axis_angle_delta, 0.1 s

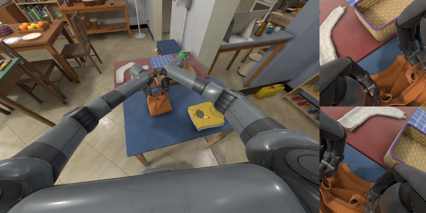R 661 -100 69, -44 9 -90, 89 20 -41, 0, tips 17 41 122, 24 57 124, 6 57 124, -13 52 121. L 641 10 66, -39 -21 -90, -91 -6 41, 0, tips 17 -43 121, 24 -56 124, 6 -54 123, -13 -52 121. Camera 122 -7 649, 57 -6 -82, -10 -99 0

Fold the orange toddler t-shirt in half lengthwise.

right position: 0.0 0.0 0.0; thumb: 0.1 1.5 -0.6; index: -0.1 -1.0 -0.4; middle: 0.0 -0.5 -0.2; ring: 0.0 0.0 0.0
left position: 0.1 0.1 0.0; rotation: -0.62 0.78 0.00 0.7; thumb: 0.2 -1.2 -0.5; index: -0.1 0.9 -0.3; middle: 0.0 0.2 -0.1; ring: 0.0 0.0 0.0
